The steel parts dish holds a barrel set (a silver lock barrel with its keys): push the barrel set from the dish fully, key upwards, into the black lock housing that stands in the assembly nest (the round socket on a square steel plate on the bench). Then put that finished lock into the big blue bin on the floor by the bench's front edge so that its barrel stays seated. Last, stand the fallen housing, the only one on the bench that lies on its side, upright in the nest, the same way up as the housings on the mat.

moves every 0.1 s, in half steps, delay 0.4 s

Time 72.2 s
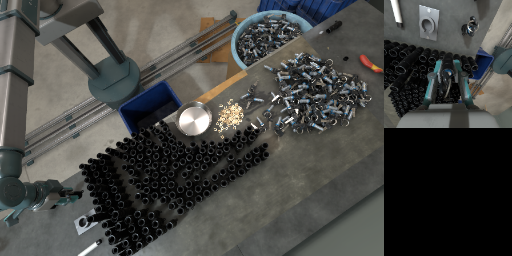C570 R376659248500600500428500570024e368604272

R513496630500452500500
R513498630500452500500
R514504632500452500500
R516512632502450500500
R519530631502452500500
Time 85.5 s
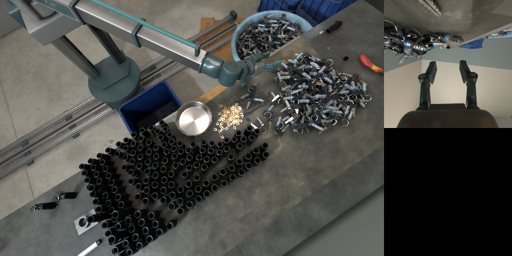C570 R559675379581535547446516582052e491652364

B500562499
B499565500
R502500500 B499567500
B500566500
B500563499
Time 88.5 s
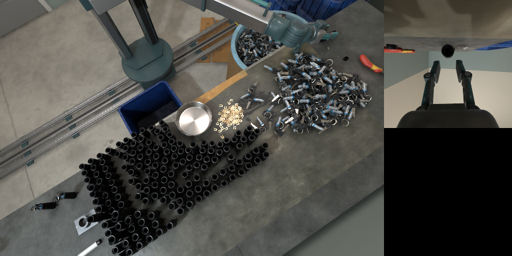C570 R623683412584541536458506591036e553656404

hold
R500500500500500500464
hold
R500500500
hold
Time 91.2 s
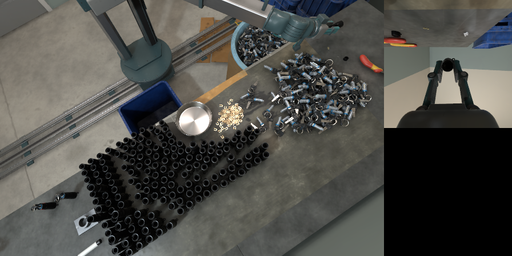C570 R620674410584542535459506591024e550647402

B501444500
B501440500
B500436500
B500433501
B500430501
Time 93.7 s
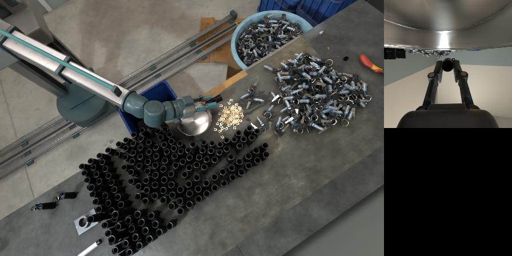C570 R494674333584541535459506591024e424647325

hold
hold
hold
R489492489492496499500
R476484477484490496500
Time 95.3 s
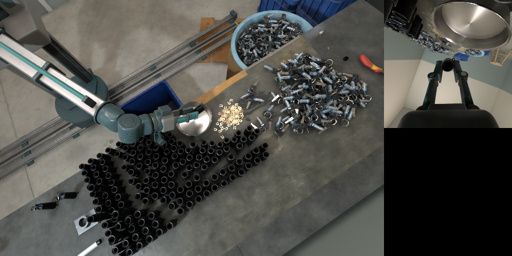C570 R476663318578548539440541569024e412635310

R458472459463470490500
R458470459463468490500
R458470459465468490500
R458472459465468488500
R458472459465466488500
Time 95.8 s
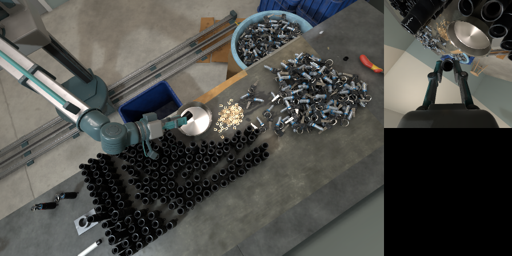C570 R467657309574554541432562541024e406627301

R456472457465466488500
R454472457467466489500
R454478457469466489500
R452480455469464489500
R451484453469464489500
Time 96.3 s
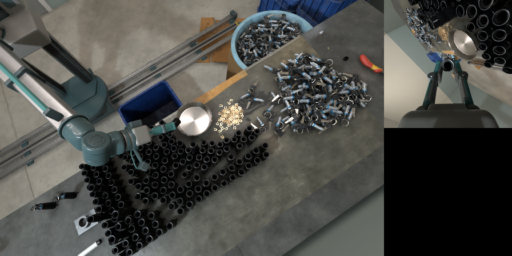C570 R458651301568559543432573507024e400619293

R449486452469462489500
R447492450471462489500
R447494448471462489500
R447498448471462489500
R445498448471462489500
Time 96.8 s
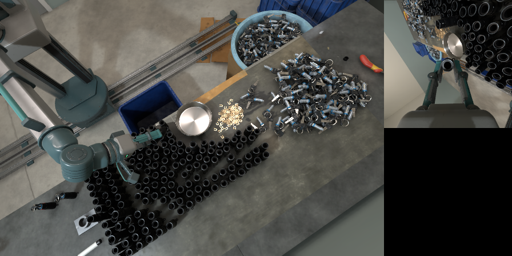C570 R448647291562564545441576473024e395612284

R445498448473462489500
R445498448473462489500
R443498446473460489500
R443498446473460489500
R443498446473460489500
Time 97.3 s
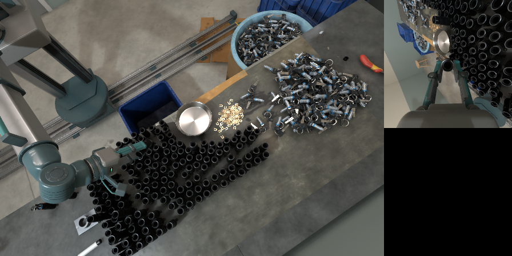C570 R437646281555569547459571443024e389608273

R443500446475460489500
R443500446477458490500
R441500444479458490500
R441498444479456490500
R441498446479456490500
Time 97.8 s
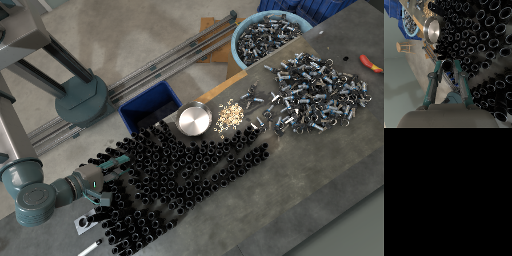C570 R425645270547574548484560422024e382605262

R441498446479456490500
R441500444481456488500
R441498444481456488500
R440498441481456488500
R439498443483456490500
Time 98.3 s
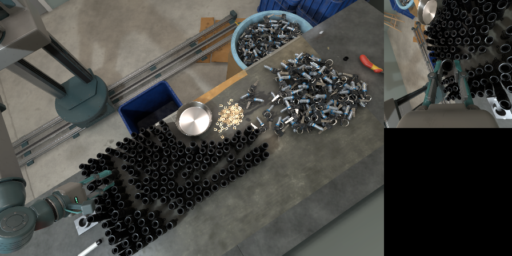C570 R413645258538579549514547413024e376603251

R439498443483456490500
R440498441485454490500
R438498441485454488500
R438498441487454491500
R438498441489454491500
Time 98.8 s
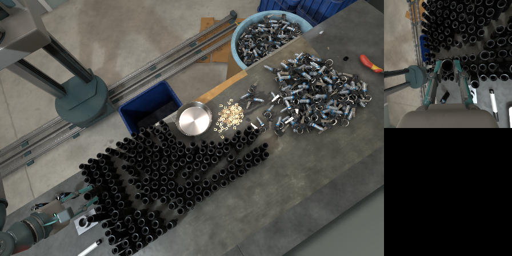C570 R400645247529582549545533417024e370601240

R438500441487454489500
R440502441485454488500
R443508444485456488500
R449516448485456488500
R456530457487454489500
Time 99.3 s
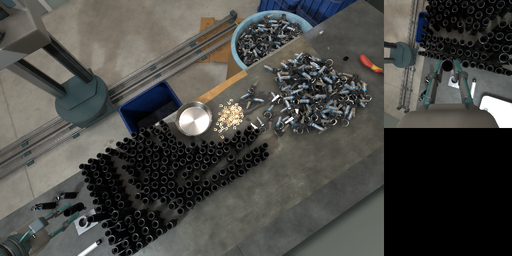C570 R387644234519585549572521434024e363599229

R463544466489452489500
R472560475491452491500
R480574482495452493500
R489588491497452494500
R494594495501452494500
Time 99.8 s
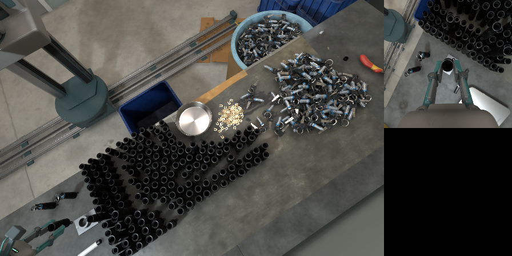C570 R376648224512589545591508460024e357599220

R498588500501458494500
R498570500500468496500
R498544500500480498500
hold
hold
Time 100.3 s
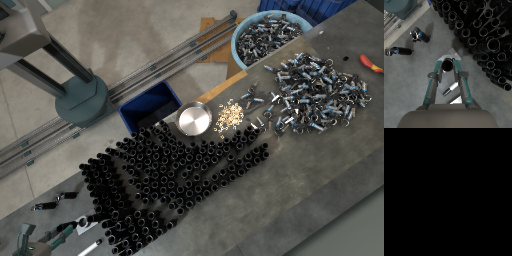C570 R373664221501589545600502493024e359612217

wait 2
R502508502
R502516504502502500500
R502524504
R500528504
R500528502
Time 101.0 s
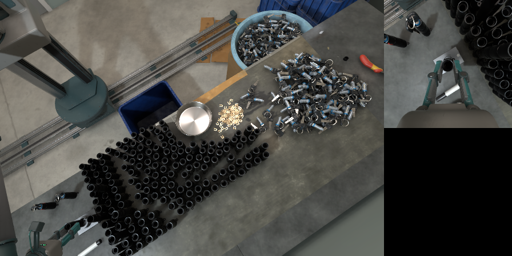C570 R373671221497589545600501505024e362621217

R500528500
R500528500
R500528500
hold
R500510500
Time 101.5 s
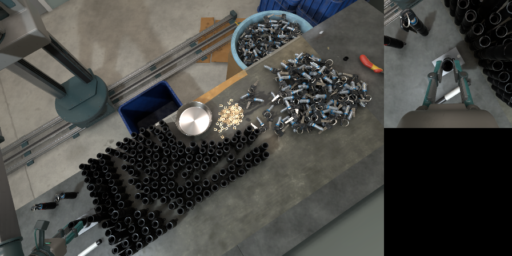C570 R373676221497589546600501504024e362625217

hold
hold
R500506500500500500526
hold
hold
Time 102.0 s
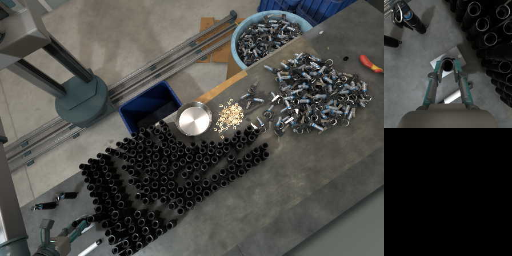C570 R373680221497589546600501504024e362629217

hold
hold
hold
R500488500
R500468500498502498500
R500442500496502498500
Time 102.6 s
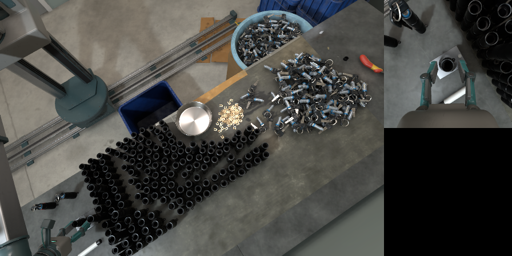C570 R373681221497589546600501504050e362630217

R500414498494502495500
R500396498492502495500
R500388500492502495500
R500394500492502495500
R500410500494502497500
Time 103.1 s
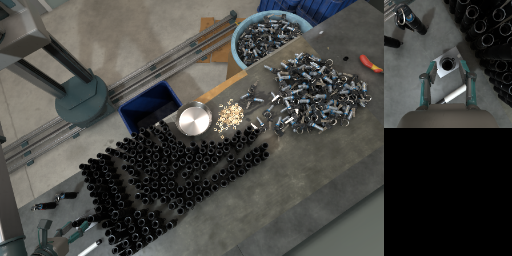C570 R373677221498589545600500504050e361626217

R500436500494502497500
R500466500
R500486500
hold
hold
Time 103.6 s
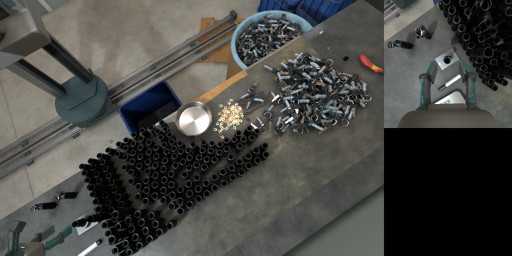C570 R373655221502592540600497502050e359605220

hold
hold
hold
hold
hold
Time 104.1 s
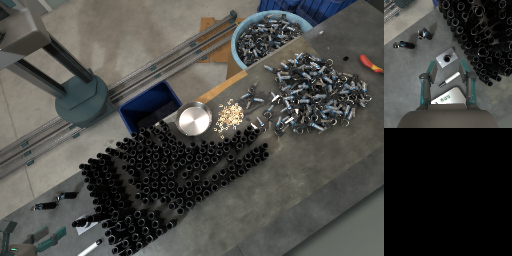C570 R373651221503592539600496502050e359601221

hold
hold
hold
hold
hold
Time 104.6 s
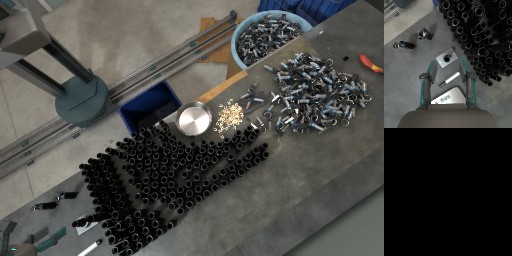C570 R373651221503592539600496502050e359601221

done
